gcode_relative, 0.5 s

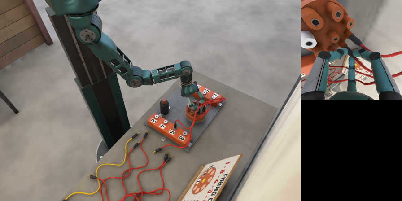R 403 362 156, 74 -1 -68, 68 -1 74, 14, tips 0 -21 153, 11 6 150, -11 6 150. Base. Camera 943 -224 1180, -56 31 -77, 56 83 -8

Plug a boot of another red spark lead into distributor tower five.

G91 G1 X3.5 Y0.1 Z-17.3 A0.0 B0.0 C0.0 S0.0
